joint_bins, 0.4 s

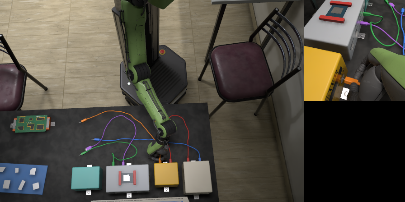R joints 27 28 52 -72 140, 541 -520 26, 58 -9 -81, -67 -62 -41, 1, tips 19 34 106, 19 56 108, 7 45 63, -10 43 55. Torso joints 744. Base. Camera 712 -724 1471, -27 26 -93, 73 68 -2

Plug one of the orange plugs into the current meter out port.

132 128 121 132 127 1 128 128 128 128 128 128 128 128 128 128 128 128 128 128 128 128
